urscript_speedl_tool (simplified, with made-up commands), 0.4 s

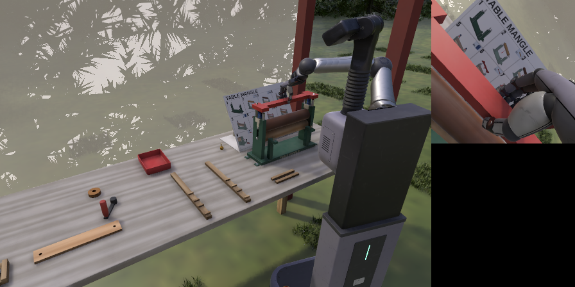R 320 494 1346, 0 100 -1, -52 1 85, 26, tips 12 19 104, 17 58 105, 4 58 105, -10 58 102. Base. Camera 771, -1 47 88, 100 3 0

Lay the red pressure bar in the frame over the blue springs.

speedl(in_tool([-0.001, 0.000, 0.016, 0.00, 0.00, 0.00]), a=5)
rq_move(219)
set_thumb([0.000, 0.000, 0.000])
set_index([0.000, 0.000, 0.000])
set_middle([0.000, 0.000, 0.000])
set_ring([0.000, 0.000, 0.000])
set_base([0.000, 0.000, 0.000])
